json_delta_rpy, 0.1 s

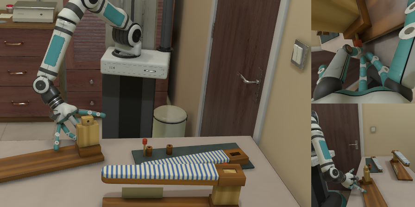R 584 -93 833, 28 67 -68, -69 -35 -63, 12, tips 0 -13 146, 113 -42 127, 9 12 147, -9 12 147, -112 -37 129. Base. Camera 1856 264 1629, -90 -5 -44, -9 99 6

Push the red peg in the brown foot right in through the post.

{"arm": {"position": {"x": 3.0, "y": 3.6, "z": 0.1}, "rotation": {"roll": 0.1, "pitch": -0.2, "yaw": -2.0}, "grip": 0.11, "thumb": {"thumb_x": 0.0, "thumb_y": -1.3, "thumb_z": 0.6}, "index": {"index_x": -0.5, "index_y": 1.1, "index_z": 0.6}}}
